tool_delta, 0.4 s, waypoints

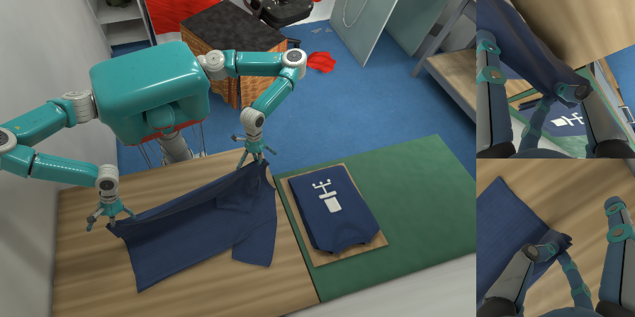R -455 960 286, -18 89 -43, -46 31 83, 0, tips 0 -4 123, 75 0 122, 0 10 123, -76 0 121. L 79 963 550, 13 95 -28, -40 30 86, 0, tips 0 5 122, 85 0 118, 0 -8 124, -85 0 118. Base. Camera 1132, 0 86 50, 100 0 0

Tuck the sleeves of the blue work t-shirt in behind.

R460633543458492494500t500530471i500500500m500459457r501500500 L487634567458501500499t500470473i500500500m500541457r500500500 B500500500
